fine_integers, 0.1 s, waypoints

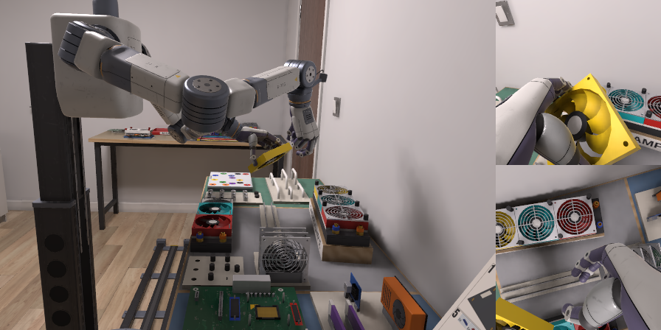R 615 -70 1116, -27 64 -72, 57 -49 -66, 40, tips 15 19 124, 24 75 125, 7 74 126, -10 41 65, -21 39 59. L 555 79 1043, 49 -34 -80, -79 -56 -25, 96, tips 15 18 120, 21 -113 119, 4 -112 122, -13 -112 119, -28 -107 101. Base. Camera 419 -1158 1299, 5 97 -22, 100 -4 3
61535,-7003,111582,-22093,-8559,281,4027,1508,1902,12419,2354,7451,12534,661,7406,12560,-987,4065,6511,-2120,3906,5912,55500,7912,104333,25477,-14541,9713,9600,1546,1764,11967,2110,-11346,11877,392,-11222,12234,-1260,-11185,11892,-2836,-10654,10052,0,0,0

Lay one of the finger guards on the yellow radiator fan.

60875,-12984,108525,-25053,-6480,214,3996,1514,1843,12391,2357,7458,12532,664,7387,12555,-992,4017,6539,-2132,3912,5875,48616,11540,100305,24695,-17849,6096,9600,1255,441,12261,2108,-10500,12183,369,-10346,12399,-1191,-10516,12093,-2825,-10653,10053,-2,9,-1
